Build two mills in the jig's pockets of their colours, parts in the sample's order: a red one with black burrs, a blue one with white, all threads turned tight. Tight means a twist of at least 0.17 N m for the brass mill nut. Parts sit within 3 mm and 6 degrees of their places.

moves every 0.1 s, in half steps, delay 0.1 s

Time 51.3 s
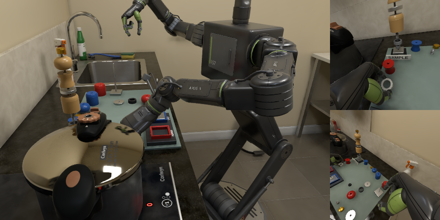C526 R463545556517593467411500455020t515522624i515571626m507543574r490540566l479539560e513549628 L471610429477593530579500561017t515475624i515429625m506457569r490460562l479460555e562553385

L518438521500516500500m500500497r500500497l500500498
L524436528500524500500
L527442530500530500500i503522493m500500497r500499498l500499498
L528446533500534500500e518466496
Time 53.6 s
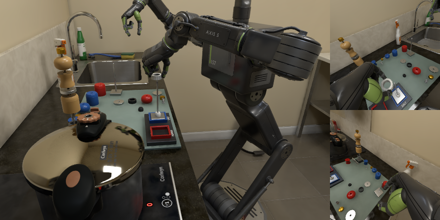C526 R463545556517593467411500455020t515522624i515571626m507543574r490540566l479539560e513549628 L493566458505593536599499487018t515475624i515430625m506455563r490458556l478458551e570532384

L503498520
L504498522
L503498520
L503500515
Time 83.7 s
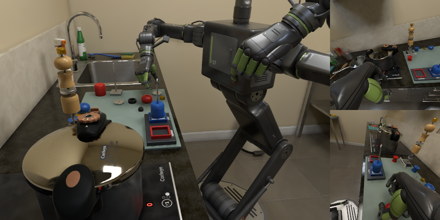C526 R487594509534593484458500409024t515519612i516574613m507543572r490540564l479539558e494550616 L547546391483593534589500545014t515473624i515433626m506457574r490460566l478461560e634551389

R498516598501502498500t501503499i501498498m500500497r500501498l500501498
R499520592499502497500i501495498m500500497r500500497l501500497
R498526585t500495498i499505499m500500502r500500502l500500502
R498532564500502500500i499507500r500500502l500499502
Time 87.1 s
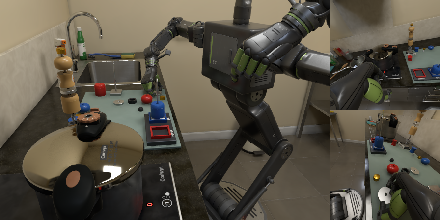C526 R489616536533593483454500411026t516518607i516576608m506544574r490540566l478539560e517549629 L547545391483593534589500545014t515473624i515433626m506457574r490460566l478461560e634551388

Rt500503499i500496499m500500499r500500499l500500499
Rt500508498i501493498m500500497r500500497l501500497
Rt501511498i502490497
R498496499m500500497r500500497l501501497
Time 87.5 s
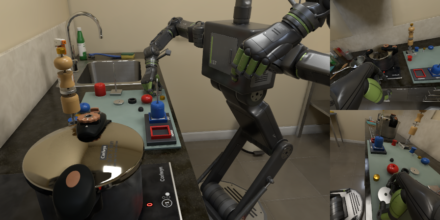C526 R489616536533593483454500411025t516519607i516574608m506544572r490540564l479539558e517549629 L547545391483593534589500545014t515473624i515433626m506457574r490460566l478461560e634551388

R498480499t501511497m500500497r500500497l501501497
R498462495m500500497r500500497
R498448474m500500497r500500497l500500498
R496440448500498500500
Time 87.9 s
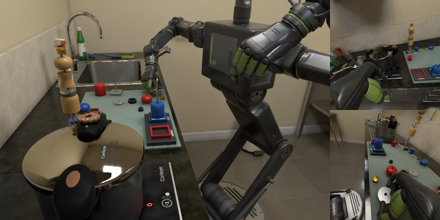C526 R489611536533593483454500411025t516519607i517575608m506544569r490540561l479540555e517549630 L547545391483593534589500545014t515473624i515433626m506457574r490460566l478461560e634551388

R495440427502494501500i501489496m500500497r500501497l500500498
R494442413502492501500
R492444408500492500500m500500497l500501498
R493446406500494500500m500501498r499501499e406488426 Le501500498
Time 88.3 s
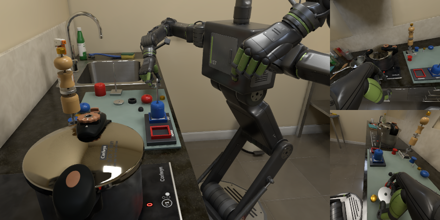C526 R488598521534593485458500409025t516519607i516575608m506544565r490541558l479540552e503550622 L547545391483593534589500545014t515473624i515433626m506457574r490460566l478461560e634551388

R495448407500494500500
R495448410500492500500
R495448410499492502500m500501499r500501499l500501500
R496448408499492502500
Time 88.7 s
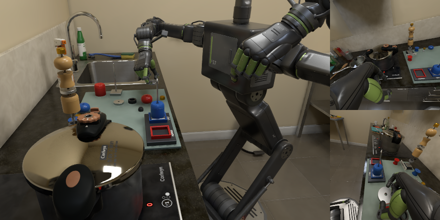C526 R487585497535593487464501407026t516519607i516575608m506545563r490542557l478541551e479545599 L547546391483593534589500545014t515473624i515433626m506457574r490460566l478461560e634551388

R496448408499492502500e451468404
R495448410499494502500e461464405
R496454421498496499500e473472414
R498460436498498499500e482478430
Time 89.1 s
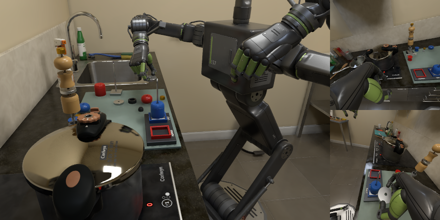C526 R486575479535593489469500405026t516519607i516575608m506545562r490542556l478542551e471540582 L547546391483593534589500545014t515473624i515433626m506457574r490460566l478461560e634551388

R498472456e490484450
R500480475499500502500e495488466
R501490489e498496487
R501496498e499498493
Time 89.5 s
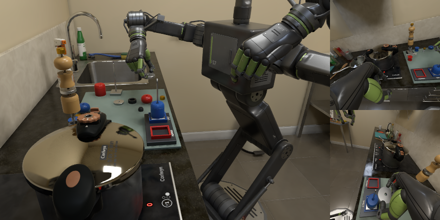C526 R485569467536593489471501404026t516519607i516575608m506545562r490542556l478542551e468536571 L547546391483593534589500545014t515473624i515433626m506457574r490460566l478461560e634551388

hold
hold
hold
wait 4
R501496507
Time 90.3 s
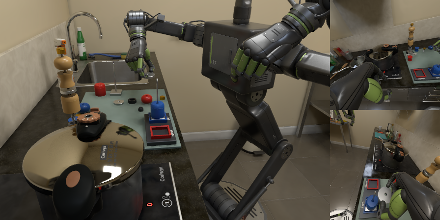C526 R485568467536593489470500404026t516519607i516575608m506545562r490542556l478542551e468536570 L547546391483593534589500545014t515473624i515433626m506457574r490460566l478461560e634551388

hold
hold
R503498504
hold
R504498502
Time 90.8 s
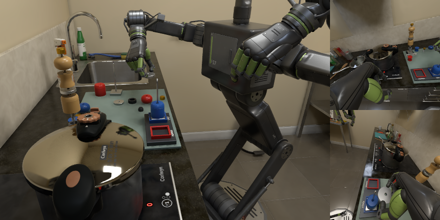C526 R485568467536593489470500404026t516519607i516575608m506545562r490542556l478542551e468536571 L547546391483593534589500545014t515473624i515433626m506457574r490460566l478461560e634551388

R514498498
R525498495
R530496495
R527496496
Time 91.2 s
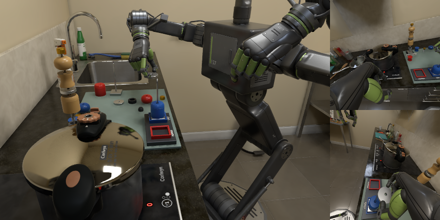C526 R490568466536593489471500404026t516519607i516575608m506545562r490542556l478542551e468535569 L547546391483593534589500545014t515473624i515433626m506457574r490460566l478461560e634551388

R522498498
R517500498
R509500500
R504502502
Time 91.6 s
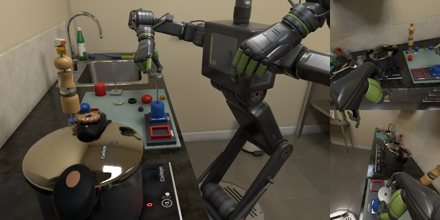C526 R493568465536593489471500404026t516519607i516575608m506545562r490542556l478542551e468534567 L547546391483593534589500545014t515473624i515433626m506457574r490460566l478461560e634551388

R501506503
R500510504
R502510505
R503512504
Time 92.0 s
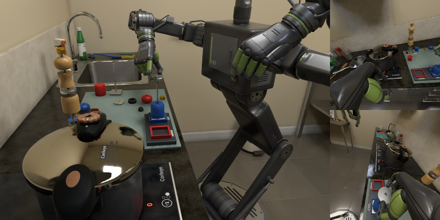C526 R493570465536593489471500404026t516519607i516575608m506545562r490542556l478542551e468535568 L547546391483593534589500545014t515473624i515433626m506457574r490460566l478461560e634551388

R501522503
R501536503
R501554503e497518501
R500566504
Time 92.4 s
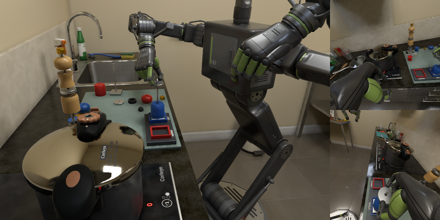C526 R493577465536593489470500404026t517519607i516574608m506545562r490542556l478542551e467538568 L547546391483593534589500545014t515473624i515433626m506457574r490460566l478461560e634551388

R500564504
R501558503
R501542503
R501526503
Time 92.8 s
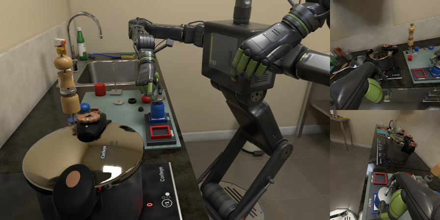C526 R493592465536593489470501405026t517519607i516574608m506545562r490542556l478542551e467545568 L547546391483593534589500545014t515473624i515433626m506457574r490460566l478461560e634551388

R501510503
R501502503
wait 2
Rt499510498i501490499r500501500
Rt502506505i500499508m500499502
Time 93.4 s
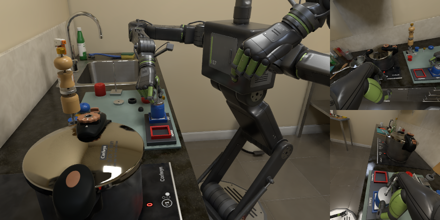C526 R493593465536593489470500405026t517519607i516574608m506545562r490542556l478542551e467546568 L547546391483593534589500545014t515473624i515433626m506457574r490460566l478461560e634551388

Rt500495514i498513516m500499505r500499502l500500501
Rt499479516i497528514m500500506r500500504l501498502
Rt492472510i499524507m500500506r500496506l501497504
Rt500476502i502512500m500500506r500498507l500499504
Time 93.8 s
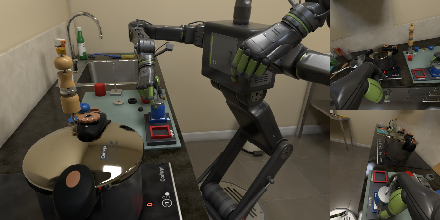C526 R493594465536593489470501405040t517512621i514590624m506545567r490542558l478541552e467546568 L547546391483593534589500545014t515473624i515433626m506457574r490460566l478461560e634551388

Rt501488499i502505499m500499505l500499503
Rt502494499r500501503
Rt499498499l500500502
Rm500500501r500500501l501500502
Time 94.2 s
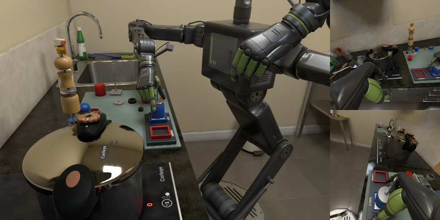C526 R493594465536593489470501405070t516489623i515604624m506544574r490540565l478539557e467546568 L547546391483593534589500545014t515473624i515433626m506457574r490460566l478461560e634551388

R495488504t499511501i499488501l501500503
R490472506t500517501i500488501
R473464504t500516501i500486500l500500501
R450470501498502499500t500513500i500488500
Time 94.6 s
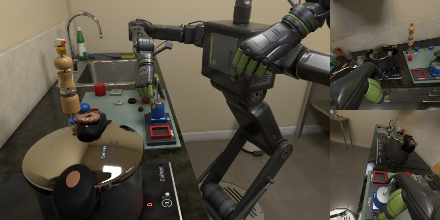C526 R491590465535593489470500405052t515502624i515593625m506544574r490540566l479539560e467544569 L547546391483593534589500545014t515473624i515433626m506457574r490460566l478461560e634551388

R427482498498510499500t500505500i500495500e502494505
R408496495500522500500t500511500i500490500m500500498r500500498l500500498
R398504492500530500500t500503500i500497500m500500499r499500500l500501500
R395512490500534500500t501510500i501490500m500500498r500500499l500500499
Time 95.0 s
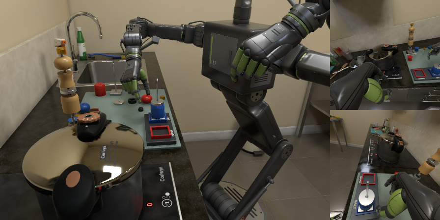C526 R473587464535593485459500409034t515513624i515581625m506544573r490540565l479539559e467544569 L547546391483593534589500545014t515473624i515433626m506457574r490460566l478461560e634551388

R397514489499534502500t500498500i500501500m500500501r500500501l500500501
R397514489501536503500e498498483
R400514488501536503500e497496476
R400514488499534502500e496502469 Le496502500
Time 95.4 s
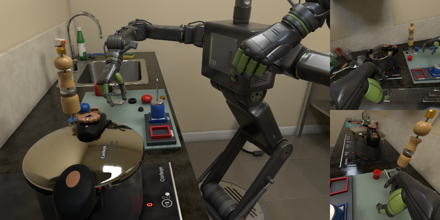C526 R450591461530593477437501422034t515513624i515581625m506544574r490540566l478539559e466545565 L547545391483593534589500545014t515473624i515433626m506457574r490460566l478461560e634551389

R398516487499534502500e497504462
R397514489499534502500
R404510488499528502500
R417512490499518502500
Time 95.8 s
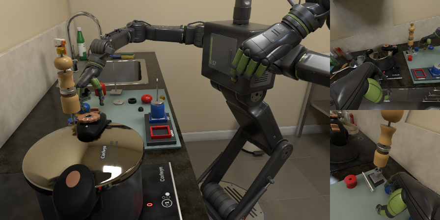C526 R427594458523593470420501441035t515512624i515581625m506544574r490540566l478539559e466547556 L547546391483592534589500545014t515473624i515433626m506457574r490460566l478461560e634551388

R437508492499510502500
R457504496
R476500499
hold
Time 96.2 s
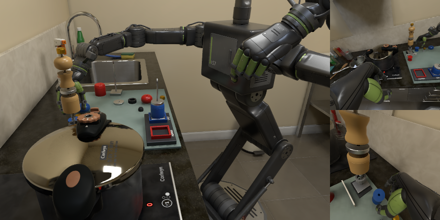C526 R414596456521592468416501446035t515512624i515581625m506544574r490540566l478539559e466550549 L547546391483593534589500545014t515473624i515433626m506457574r490460566l478461560e634552388

hold
hold
hold
hold
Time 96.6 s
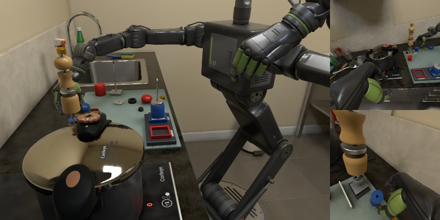C526 R413597456521593468416500446035t515512624i515581625m506544574r490540566l478539559e466550548 L547546391483593534589500545014t515473624i515433626m506457574r490460566l478461560e634552388

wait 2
R505514498
R507532495
R509542491
R509542491e502516488
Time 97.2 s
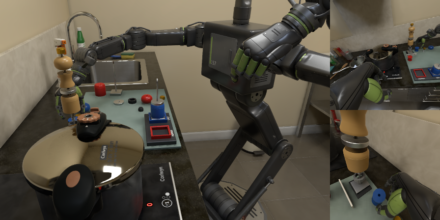C526 R414601455521593468416500446035t515512624i515581625m506544574r490540566l478539559e466552548 L547546391483593534589500545014t515473624i515433626m506457574r490460566l478461560e634552388

R508534493e503510490
R506522497
R504510500
hold
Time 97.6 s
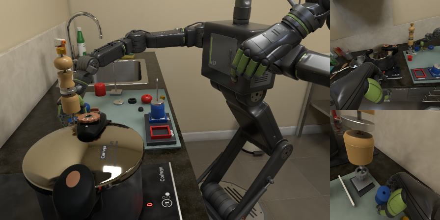C526 R415609453521593468416500446035t515512624i515581625m506544574r490540566l478539559e466555546 L547546391483593534589500545014t515473624i515433626m506457574r490460566l478461560e634551388

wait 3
Rt500505500i500495500
hold
Rt500505500i500495500
Rt500504500i500495500
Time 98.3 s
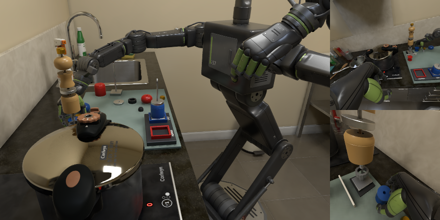C526 R415609453521593468416500446029t515516624i515577625m506544574r490540566l478539559e466555546 L547546391483593534589500545014t515473624i515433626m506457574r490460566l478461560e634551388

Rt500504500i500495500
Rt500504500i500495500
Rt500504500i500495500
Rt500504500i500495500
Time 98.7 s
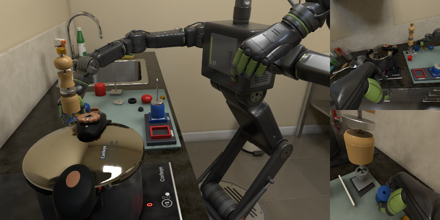C526 R415609453521593468416500446023t515520624i515572625m506544574r490540566l478539559e466555546 L547546391483593534589500545014t515473624i515433626m506457574r490460566l478461560e634551388

Rt500504500i500495500
Rt500504500i500495500
Rt499500500i500499500
Rt500509498i501490498m500500499r500500499l501500499
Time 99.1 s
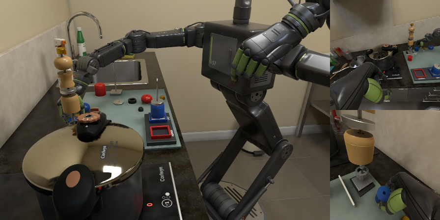C526 R415608453521593468416500446017t515524625i515568626m506544574r490540566l478539559e466555546 L547546391483593534589500545014t515473624i515433626m506457574r490460566l478461560e634551388

Rt502519495i503481494m500500497r500500497l501500497
Rt503526492i504475491
R501488503m500500497r500500497l501500497
R501472503t503526492i503475491m500500497r500500497
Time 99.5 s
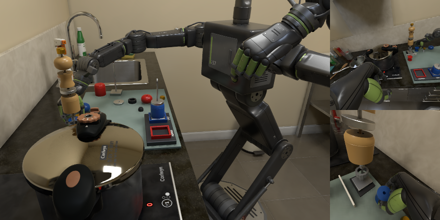C526 R415608453521593468416500446014t515526624i517566626m506544571r490540563l479539556e466555546 L547546391483593534589500545014t515473624i515433626m506457574r490460566l478461560e634551388

R512456506500498500500i502475490m500500497l500500498
R530448511500496500500m500500497r500500497l500500498
R550444517499492502500
R567444519500486500500m500500497r500501497l500501498
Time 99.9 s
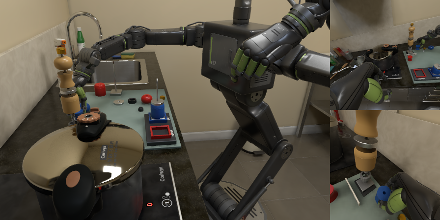C526 R422597455521593469418500443014t515526624i516566625m506544567r490540560l479539554e466549552 L547546391483592534589500545014t515473624i515433626m506457574r490460566l478461560e634551388

R577446522500480500500e501464546
R581448522500478500500m500500497r500501498l500501498e503466542
R583452523501478498500
R585454524501478498500
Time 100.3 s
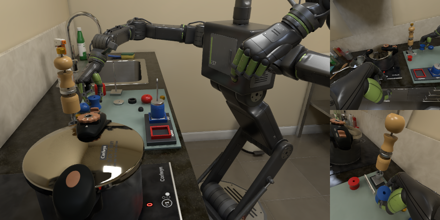C526 R437588459524593472426499433014t515526624i516566625m506544564r490541557l478540552e466543560 L547546391483593534589500545014t515473624i515433626m506457574r490460566l478461560e634552388

R583450523500478500500t504526492m500501499r499501499l500501499
R583450523501478498500
R583450523501478498500
R583452523500478500500r500502499e507476522
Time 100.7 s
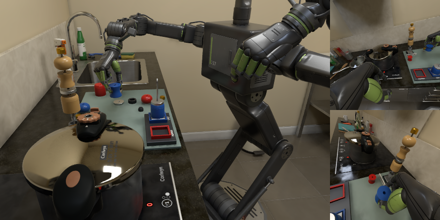C526 R458576464529593478440499420015t516526624i516566625m506545563r490542556l478542551e468538569 L547546391483592534589500545014t515473624i515433626m506457574r490460566l478461560e633552388

R583452523500478500500e508474520
R581450522501478498500e507476513
R575456521501482498500e506482510
R565462518500490500500e506480510
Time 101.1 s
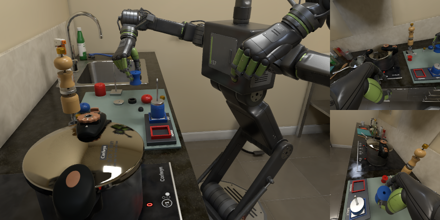C526 R474567467531593482451499413015t516526624i516566625m506545563r490543556l478542551e469534573 L547546391483593534589500545014t515473624i515433626m506457574r490460566l478461560e634551388

R549472514
R533480510501498498500
R519488507
hold
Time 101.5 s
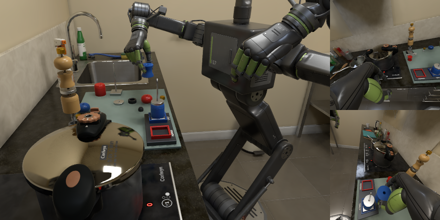C526 R484562470532593483454500411015t516526624i516566625m506545563r490543556l478542551e470530574 L547546391483593534589500545014t515473624i515433626m506457574r490460566l478461560e634551388

hold
hold
hold
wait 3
R514498494
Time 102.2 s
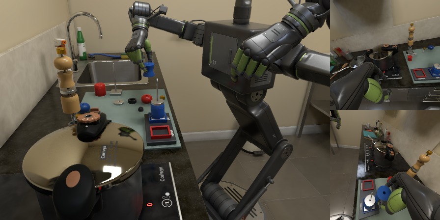C526 R484561470532593483454500411015t516526624i516566625m506545563r490543556l478542551e470530574 L547546391483593534589500545014t515473624i515433626m506457574r490460566l478461560e634551388

R527498487t501526492
R531498484
R529498488
R522498493497500501500
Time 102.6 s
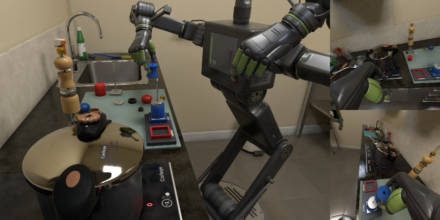C526 R488561467532593484455500411015t515526624i516566625m506545563r490543556l478542551e470529571 L547546391483593534589500545014t515473624i515433626m506457574r490460566l478461560e634551388

R515498497
R509500500
R504502502
R501506503
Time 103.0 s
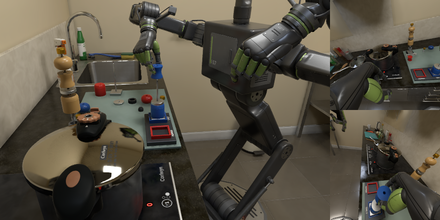C526 R492562465532593483455499411015t515526624i516566625m506545563r490543556l478542551e470528569 L547546391483593534589500545014t515473624i515433626m506457574r490460566l478461560e634551388

R501510503
R501512503
R501512503
R501522503e500504500
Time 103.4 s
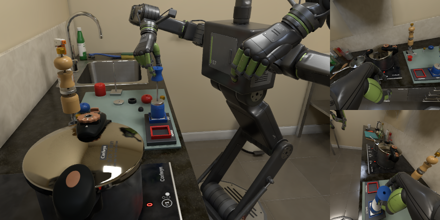C526 R492564465532593483455499411015t515526624i516566625m506545563r490543556l478542551e469529569 L547546391483593534589500545014t515473624i515433626m506457574r490460566l478461560e634551388

R501534503t503526492
R500548504
R500560504
R501560503
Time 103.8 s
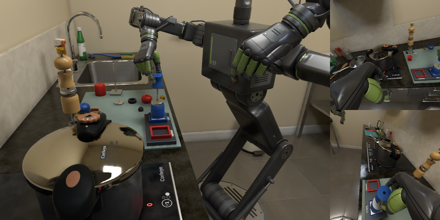C526 R492574465532593483454499411015t515526624i516566625m506545563r490543556l478542551e468534569 L547546391483592534589500545014t515473624i515433626m506457574r490460566l478461560e633551388

R501550503
R501534503
R501522503
hold
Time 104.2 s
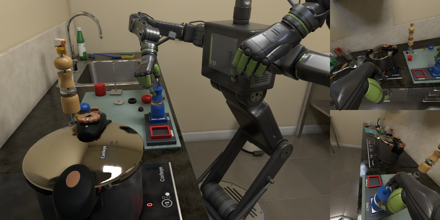C526 R492584465532593483454499411015t515526624i516566625m506545563r490543556l478542551e468539569 L547546391483593534589500545014t515473624i515433626m506457574r490460566l478461560e633551388

R501500503
hold
hold
Rt501513497i501487497
Rt500501500i500499500
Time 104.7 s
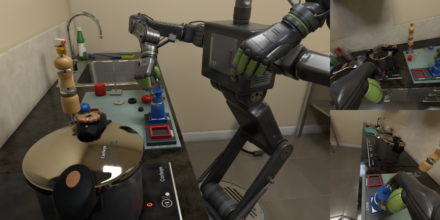C526 R492585465532593483454499411015t515526624i516566625m506545563r490543556l478542551e468539569 L547546391483593534589500545014t515473624i515433626m506457574r490460566l478461560e633551388

Rt500498500i500502500
Rt500496500i501504500
Rt500491500i500510500m500499503r500499502l500499501
Rt500483500i500518500m500499507r500496503l501498505
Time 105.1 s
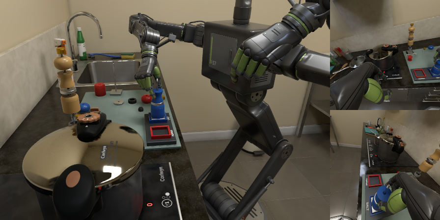C526 R492585465532593483454499411019t515523625i516569626m506545563r490543556l478542551e468539569 L547546391483593534589500545014t515473624i515433626m506457574r490460566l478461560e633551388

Rt500487500i499514500m500498507r500499505l500499504
Rm500500506r500499503l501498504
Rm500500504r500501505l501499504
Rm500501503l501500504
